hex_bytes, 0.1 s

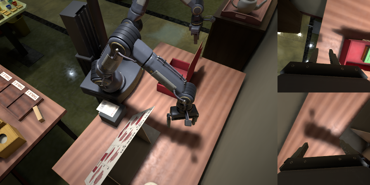R 152 812 354, 1 99 -14, -100 0 -9, 110. L 327 793 933, 16 98 -7, -41 0 -91, 36. Base. Camera 955, -6 83 56, 100 7 0

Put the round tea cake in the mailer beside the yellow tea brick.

93187D8587E28028D4000800800800800800800AC2800800800
